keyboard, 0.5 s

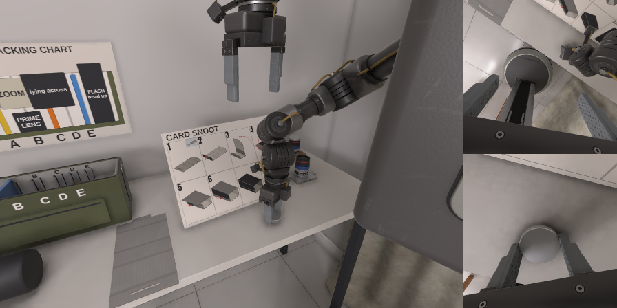R 121 472 536, 0 100 0, 60 0 80, 52. L 44 67 423, 0 100 0, 72 0 70, 110. Base. Camera 492, -1 43 90, 100 3 0

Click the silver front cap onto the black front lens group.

R> d6 r25 w6 x10
